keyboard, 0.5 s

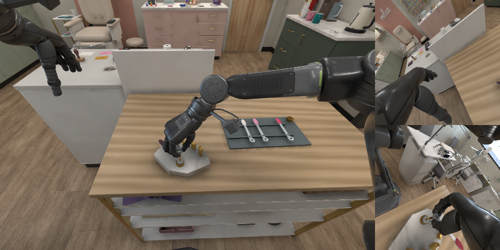R -21 412 303, -5 100 9, -89 0 -46, 12, tips 14 34 124, 23 60 125, 6 61 125, -10 43 56, -22 42 51. L -298 198 366, 0 100 0, 13 0 -99, 96, tips 15 12 123, 21 -106 124, 4 -106 125, -13 -107 122, -28 -104 102. Camera 517, 0 70 71, 100 -1 0

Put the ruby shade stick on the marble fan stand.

R> d2 f6 s1 k1 q2 l1 x11 thumb 2 0 0
